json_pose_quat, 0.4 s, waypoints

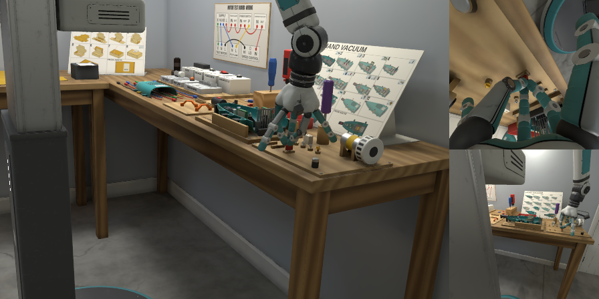R 469 -313 891, 1 19 -98, 0 98 19, 0, tips 0 -2 145, 107 -35 134, 7 8 148, -6 8 150, -108 -35 133. Base. Camera -221 -1229 1179, 46 84 -27, 88 -47 4
{"arm": {"position": [0.469, -0.313, 0.891], "rotation": [0.004, 0.001, 0.996, 0.094], "gripper": 0.000, "thumb": [0.000, -0.002, 0.145], "index": [0.107, -0.035, 0.134], "middle": [0.007, 0.008, 0.148], "ring": [-0.006, 0.008, 0.150], "little": [-0.108, -0.035, 0.133]}, "base": [0.000, 0.000, 0.000]}

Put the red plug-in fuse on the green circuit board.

{"arm": {"position": [0.468, -0.311, 0.879], "rotation": [0.003, 0.001, 0.995, 0.095], "thumb": [0.000, 0.000, 0.143], "middle": [0.002, 0.002, 0.143], "ring": [0.000, -0.001, 0.144], "little": [-0.107, -0.034, 0.134]}}
